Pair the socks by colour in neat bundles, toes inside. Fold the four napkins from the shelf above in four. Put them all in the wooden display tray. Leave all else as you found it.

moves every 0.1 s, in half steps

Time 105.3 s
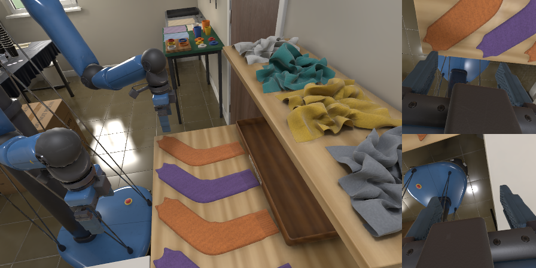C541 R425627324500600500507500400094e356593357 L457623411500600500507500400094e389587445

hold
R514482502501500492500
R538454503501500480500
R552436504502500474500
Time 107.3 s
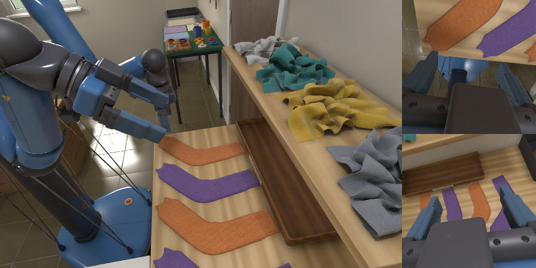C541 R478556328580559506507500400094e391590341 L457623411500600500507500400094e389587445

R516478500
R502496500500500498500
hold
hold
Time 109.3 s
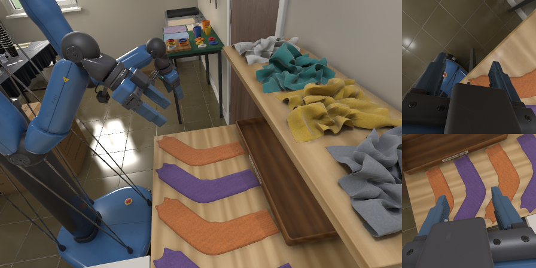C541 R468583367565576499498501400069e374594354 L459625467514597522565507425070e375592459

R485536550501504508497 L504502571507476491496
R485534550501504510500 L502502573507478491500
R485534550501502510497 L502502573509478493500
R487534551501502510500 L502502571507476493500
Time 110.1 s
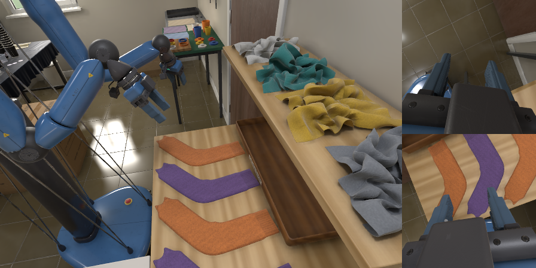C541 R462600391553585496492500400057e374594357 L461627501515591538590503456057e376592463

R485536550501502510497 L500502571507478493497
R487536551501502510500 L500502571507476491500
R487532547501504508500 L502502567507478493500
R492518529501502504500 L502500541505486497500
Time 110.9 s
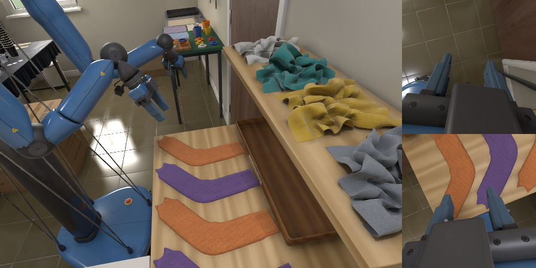C541 R458607402547588495490500401054e376593360 L461627516513588545596500472054e379591466

R500500500
B500500498
B502499492
B504498483
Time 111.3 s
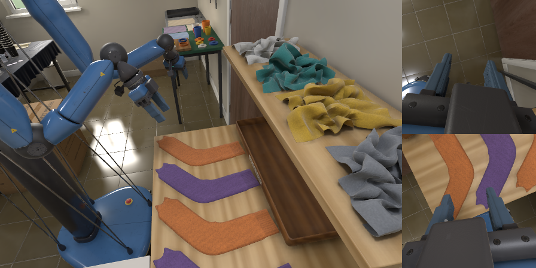C541 R459607400547588494488500401054e376593360 L463627514514588545596500471054e380591466

B505496473
B506495464
B508494457
B510494450
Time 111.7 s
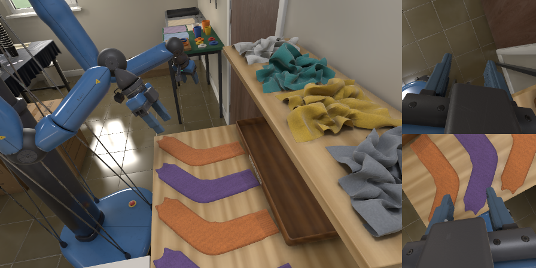C541 R461607384546588489476500403054e374593355 L478627497519588543591500460054e389591459

B511493443
B511492437
B512491432
B513490428
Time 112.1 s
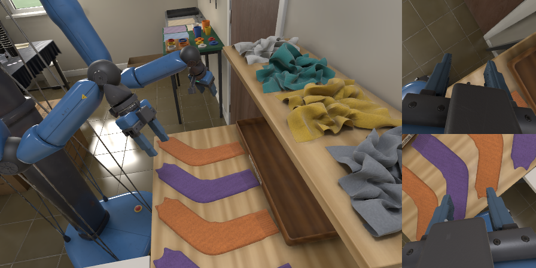C541 R460607361543588481460500408054e369593346 L497627469526588539583500444054e404591446

B514489424
B514489422
B514490421
B514490421
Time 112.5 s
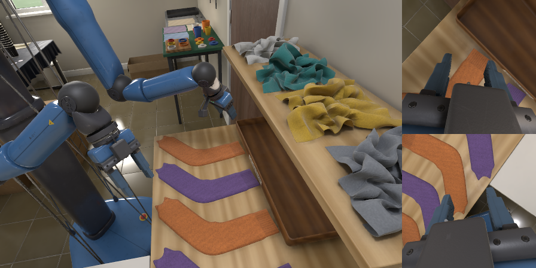C541 R451607325536588471437500423054e361593337 L516627419535588531565500424054e418591426

B514489421
B514489424
B513490428
B512491431
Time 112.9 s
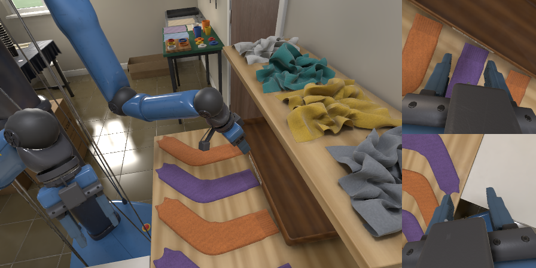C541 R438607301530588464422500437054e350593330 L521627380541588523548500412054e427591402

B511492435
B511493442
B510494449
B508494456
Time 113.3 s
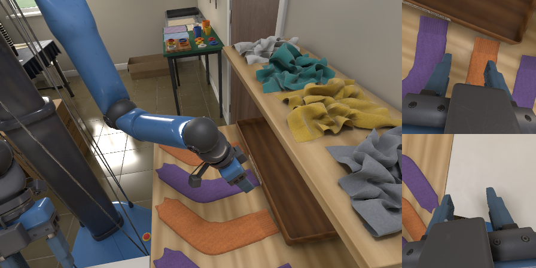C541 R422607282523588459412500452054e342593326 L518627344545588515531500405054e430591384

B506495464
B505496472
B504498481
B502499490
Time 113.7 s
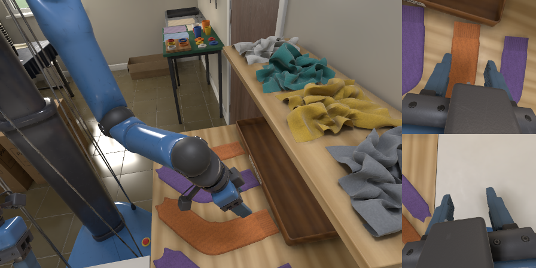C541 R413607273519588457408500461054e337593325 L514627326546588511522500402054e431591374

hold
hold
hold
hold
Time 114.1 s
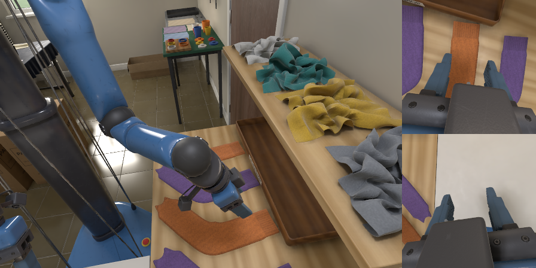C541 R413607273518588457408500461054e337593325 L514627326546588510522500402054e431591374

hold
hold
R500508500e500508500 L500508500e500508500
R500522500e500524500 L500524500e500524500
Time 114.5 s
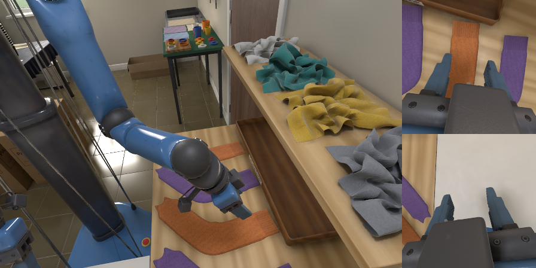C541 R413609273518588457408500461054e337594325 L514629326546588510522500402054e431592374

R500538502e500538500 L500538502e500538500
R500548500e498542502 L500548500e500542502
R500550500e496542501 L500548500e500540502
R500546500e498540502 L500544500e500540500
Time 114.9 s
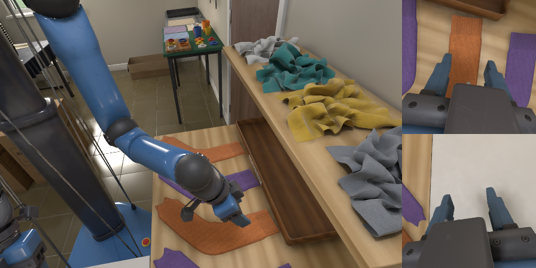C541 R413619273518588457408500461054e336602325 L514639326546588511522500402054e430601374

R500540500e500540500 L500540500e500540500
R500538500e500540500 L500538500e500540500
R500536500e500540500 L500536500e500540500
R498536500e500540500 L500536500e500540500
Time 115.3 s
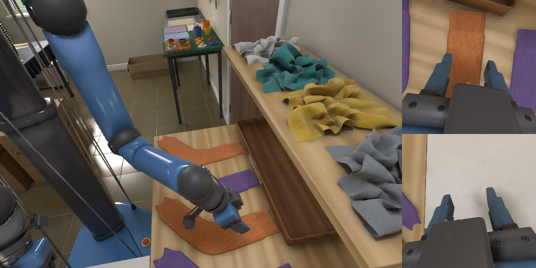C541 R413628273518588457408500461054e336611325 L514648326546588510522500402054e430610374

R498528500e504540499 L500528500e502540498
R500514502e506526499 L500512500e502526498
hold
R500498500
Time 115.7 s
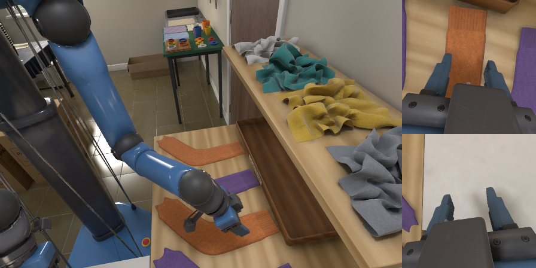C541 R413631273518588457408500461054e337617325 L514651326546588510522500402054e431615374

hold
hold
R515508508500484502500 L505504491
R530516516501470504500 L513506482
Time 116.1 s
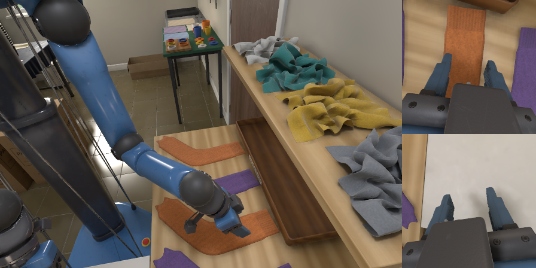C541 R415632274521589458411499454054e337617325 L515651325546588511522500402054e431615373

R535518521501466506500 L517506480500502500500
R535518521501464506500 L517506480
R533518521501464506500 L517504480500502500500
R531516521501464504500 L515504480
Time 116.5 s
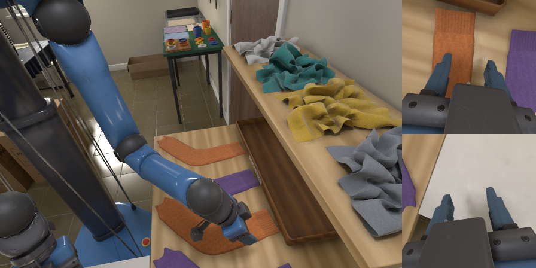C541 R423636279527590466427496431054e339617325 L519653320546588510521501402054e435614369

R531516521501464504500 L515504480500502500500
R533518521501464506500 L515504480
R533518521499466506500 L515504480
R531516521499466504500 L517504478498502500500
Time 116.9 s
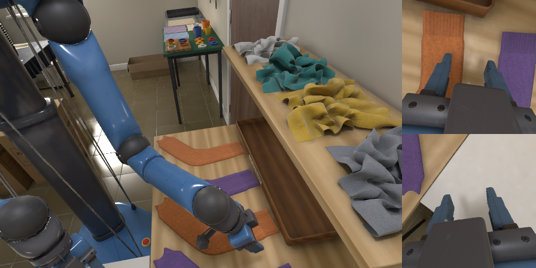C541 R430640283531591474449493414054e341616324 L522654316546588510520501402054e438612366

R531516521501464504500 L515506480
R531516521501464506500 L515506482500502500500
R531518521501464506500 L515504480
R531518521501466504500 L517504478
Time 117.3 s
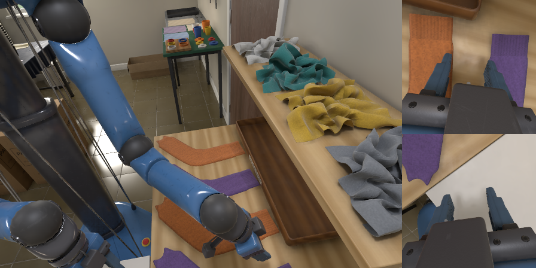C541 R437644288533593484475492404054e346615323 L526655311546588509519500402054e442610362

R531516521501466504500 L515506480500502500500
R531518523501464506500 L515504480
R531516521501464506500 L515504480
R529516520501466504500 L517504480
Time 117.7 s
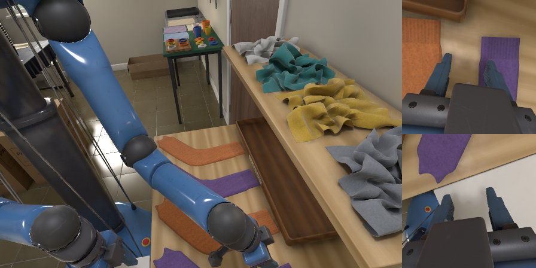C541 R444648293532595493502492400054e351613321 L530656306546588509518500402054e446607358

R529516520501466504500 L517504480500502500500
R529518522501464506500 L515504480
R531516523501464506500 L515504480498502500500
R529516520501466504500 L515504482
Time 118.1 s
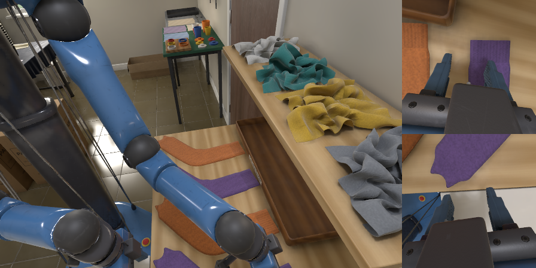C541 R450652297529596501526493404054e358611320 L533657302546588508517500401054e449604354

R529516520501466504500 L517504482500502500500
R529516520499464506500 L515504480
R529516520499464506500 L515504478500502500500
R527516520501466506500 L517506480
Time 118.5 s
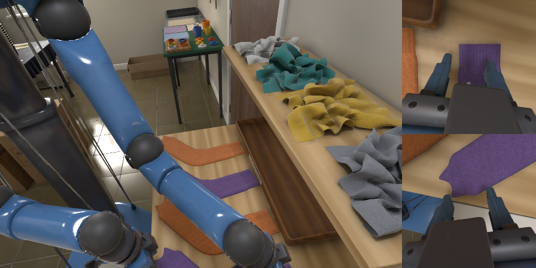C541 R458656302522597510555496416054e367606318 L537659297546588507515500401054e453600350

R527516520501466504500 L517504480
R530516518501464504500 L515504480500502500500
R530516518501464506500 L515504480
R526514518501468506500 L515504482
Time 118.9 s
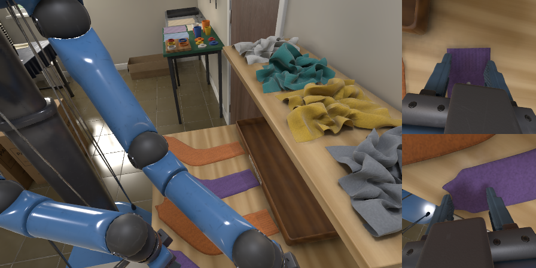C541 R464660306514598516575500434054e377600317 L541660293546588507514500401054e458595345

R514508512500482502500 L510502487
R505502505500494500500
hold
hold
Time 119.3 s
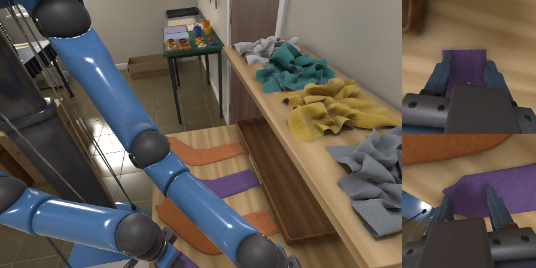C541 R466661307513598517579500439054e381597316 L542660292546588507514500401054e459592343

hold
hold
R500510500 L500510502
R498520500 L498520502
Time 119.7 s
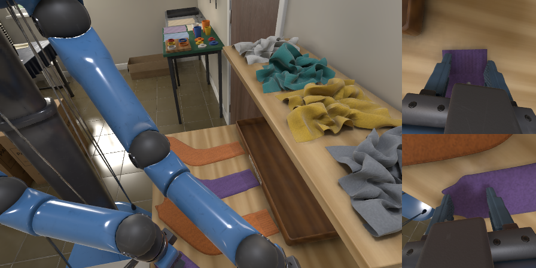C541 R466662307513598517579500439054e381597316 L541661292546588507514500401054e459592343

R498524500 L498524500
R500522500 L500522498
R500512500 L500512500
R500504500
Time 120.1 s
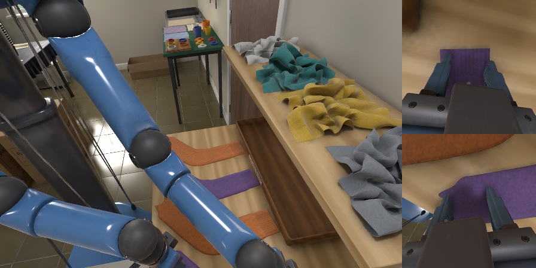C541 R466666307513598517579500439054e381597316 L541665292546588507514500401054e460591342

hold
hold
R498504500 L500504500
R500506500 L500508500
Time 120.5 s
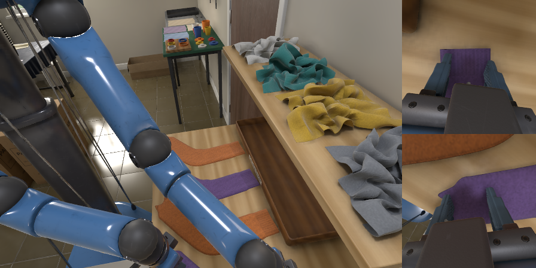C541 R465667307513598517579500439054e381596316 L541666292546588507514500401054e460591342

R500504500
hold
hold
R500504500 L500506500
R500506500
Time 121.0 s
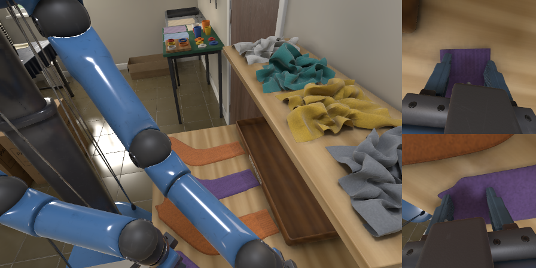C541 R466667307513598516579500438054e381596316 L541666292547588507514500401054e461590342

hold
L500508500
hold
hold
R500506500500500500492 L500508500500502500492
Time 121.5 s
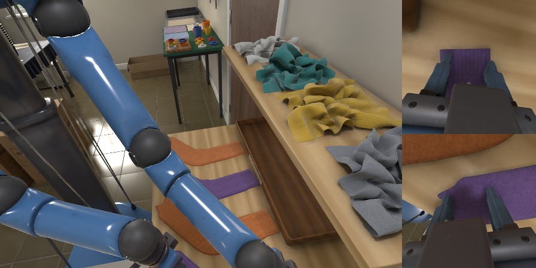C541 R466667307513598516579500439054e382596316 L541666292547588507514500401054e461590342

L500506500
hold
hold
hold
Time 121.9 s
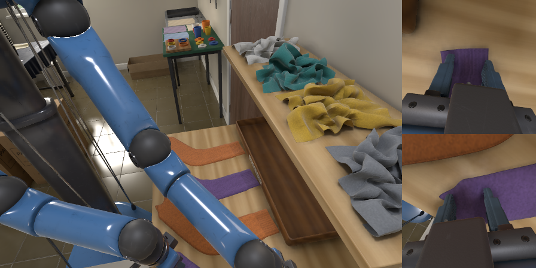C541 R466667307513598516579499438046e381596316 L541666292547588506514500401046e461590342

L500506502
R498504500502500502491 L500506502500500502492
hold
L500504500
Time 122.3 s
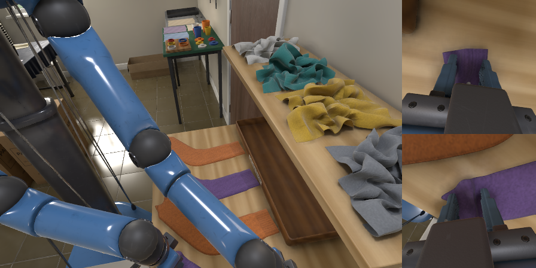C541 R466667307513598516579500439037e382596316 L541666292547588506513500401038e461591342

R500504502500500500500
R500504502500500500492 L500504500500500500492
hold
L500504502
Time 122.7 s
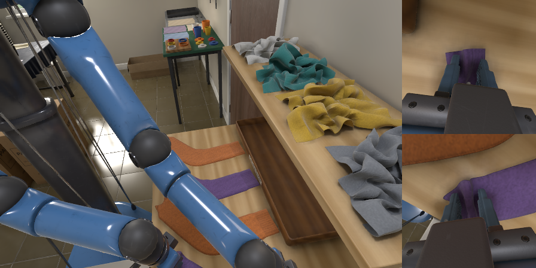C541 R466667307513598516579499439029e381596316 L541666292547588506513500401030e461591342

hold
R498504500
hold
R498504500500500500492 L500504502500498500491
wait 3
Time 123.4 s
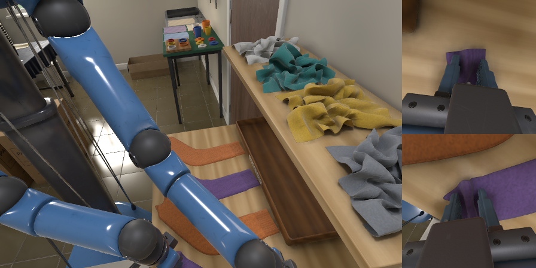C541 R466667307514598516579499439027e381597316 L541666292547588506514500401030e460591342

hold
hold
R500504500502500502492 L500504500500500500492
hold
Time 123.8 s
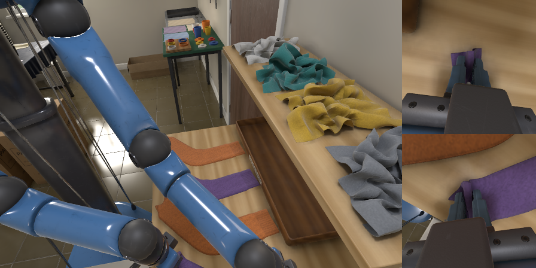C541 R466667307513598516579500439014e381596316 L541666292547588507514500401014e460591342

hold
hold
R498504500500500500493 L500504500500500502493
R498504500500500500493 L500504500500500502493
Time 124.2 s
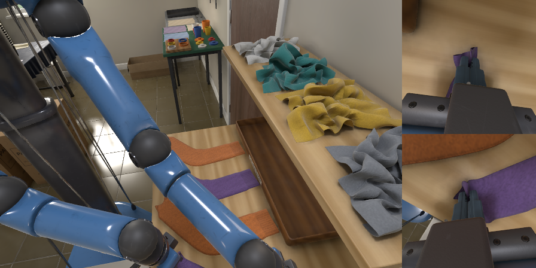C541 R466667307513598516579499439005e381596316 L541666292546588506514500401005e460591342

hold
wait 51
R498484502 L498484502
R495464503 L497464504
R497452504 L497454504
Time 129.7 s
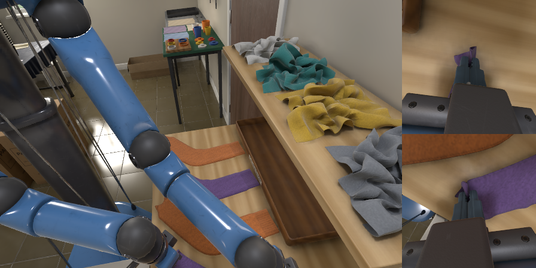C541 R465663307513598516579500439005e380598317 L541662292546589506514500401005e459593344

R495450505 L495452505
R495452505 L495450503
R495454503 L497452504
R497454504 L497454504
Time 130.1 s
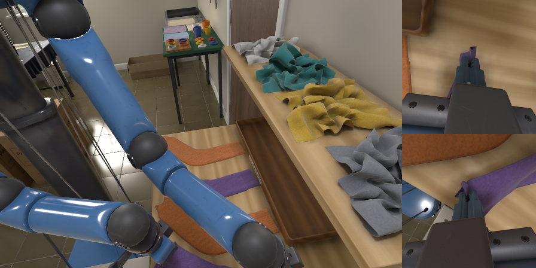C541 R464654308513598516579500439005e379599317 L540653293546589506514500401005e457596346

R497454504 L497454504
R497454504 L497454504
R495454503 L497454504
R495454503 L495454503
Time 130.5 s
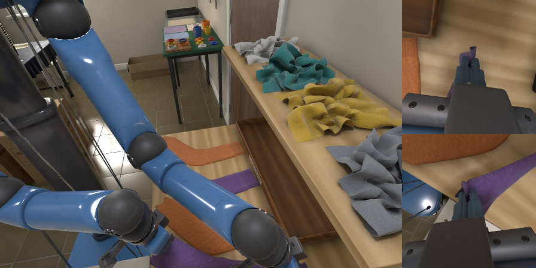C541 R464643309513598516579500439005e379598317 L540643294546589506514500401005e456596347

R497458504 L495456503
R498474502 L497474504
hold
hold
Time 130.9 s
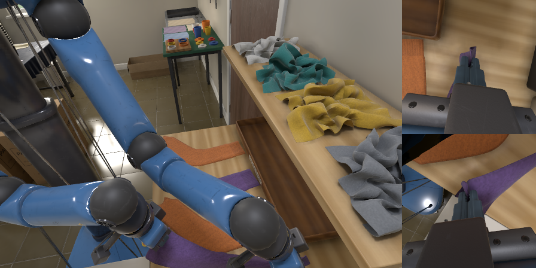C541 R463636309513598516579500439005e380598317 L539635294546589506514500401005e456596347

hold
hold
R500498500
hold
hold
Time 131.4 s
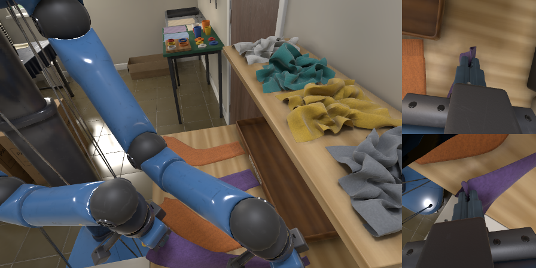C541 R463636309513598516579500439005e380598317 L539636294546589506514500401005e456596347

hold
B497501500
B490504500
B481509500
B472513500
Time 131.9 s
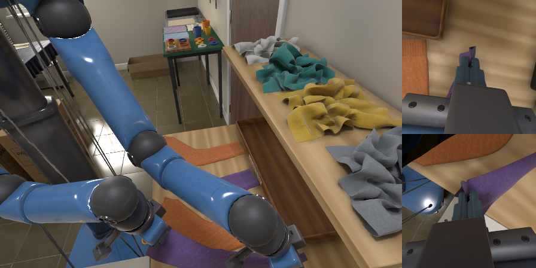C541 R463636313513598517579500439005e379598322 L538636298546588507514500401005e456596351

B463516500
B457519500
B452522499
B450523499
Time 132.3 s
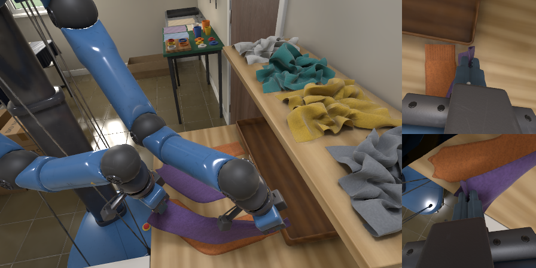C541 R459636334513598516579500439005e376598342 L535636319546588506514500401005e453596371

B449523499
B449522500
B451521500
B455520500
